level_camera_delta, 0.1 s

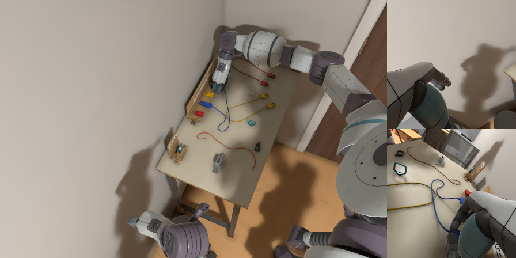R 73 1320 986, -1 100 0, -51 0 -86, 0, tips 27 44 132, 28 69 135, 9 54 93. L -152 999 220, 0 100 0, 90 0 -44, 119, tips 21 14 152, 30 -130 154, 6 -130 154. Base. Camera 2130, -4 87 50, 100 5 0

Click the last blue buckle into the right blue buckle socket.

R487500507500501500500t500515492i503484491m500499496 L498501501500500500500 B500500500
